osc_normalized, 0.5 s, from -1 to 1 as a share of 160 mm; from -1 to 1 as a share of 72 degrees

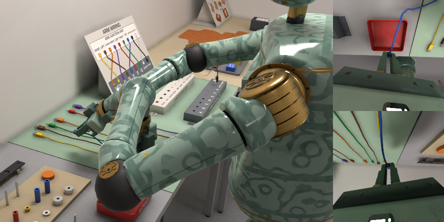R 637 -9 86, 72 -3 -70, -16 96 -21, 11. L 371 142 119, -7 5 -100, -23 -97 -3, 11. Base. Camera 31 929 729, 29 -84 -45, -93 -36 7

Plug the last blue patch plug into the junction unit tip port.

[-0.121, -0.169, 0.214, -0.459, 0.010, 0.470, 1.00, 0.336, 0.038, 0.057, -0.042, -0.251, 0.115, 1.00, 0.000, 0.000, 0.000]
